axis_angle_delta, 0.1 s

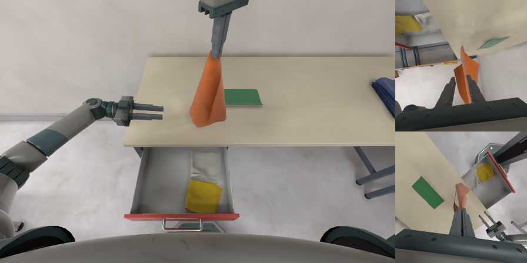R 613 -56 1235, 6 6 -100, -67 74 0, 2. L 592 161 981, 3 -99 -13, 100 3 0, 35. Base. Head 0 55. Camera 128 2 1508, 57 0 -82, 0 -100 0

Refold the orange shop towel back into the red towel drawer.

right position: 0.1 -0.2 0.1; rotation: -0.01 0.00 -1.00 12.0; gripper: 0.0
left position: -0.5 -0.9 -0.3; rotation: -0.44 0.08 0.89 1.0; gripper: 3.2
base: 0.0 0.0 0.0
